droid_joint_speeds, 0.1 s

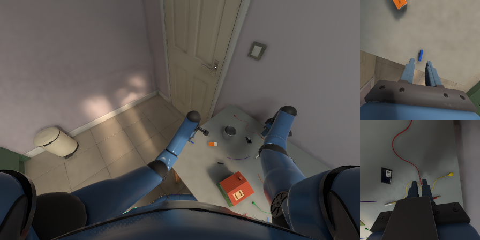R joints 40 44 52 0 -95 -66, 536 -601 849, 0 0 -100, 44 -90 0, 14. L joints -35 28 79 0 -107 86, 506 -79 849, 0 0 -100, -78 63 0, 30. Torso joints 654. Base. Camera 105 -1 1572, 61 -1 -79, -1 -100 0

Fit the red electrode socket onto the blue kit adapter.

[0.00, 0.02, -0.32, 0.00, 0.31, 0.00, 0.85, -0.01, -0.04, -0.21, 0.00, 0.25, 0.00, 0.68, 0.000, 0.000, 0.000, 0.00]
